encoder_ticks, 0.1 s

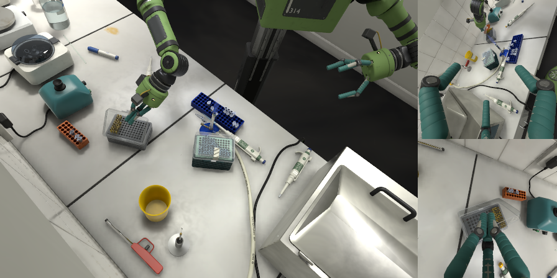R joints 61 87 -84 110 -146 70 40, 439 -566 1038, 36 -59 -72, -10 -80 59, 2. L joints 41 52 -33 129 102 -58 139, 393 37 1220, 11 -90 -43, -97 0 -25, 102. Torso joints 868. Camera 925 -432 1759, -50 13 -86, 5 99 13
2744,3039,1092,3298,385,2847,2507,2,2518,2641,1673,3520,3205,1385,3634,102,868

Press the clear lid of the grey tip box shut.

2716,3051,1074,3335,367,2843,2551,0,2518,2641,1673,3520,3205,1385,3634,102,868
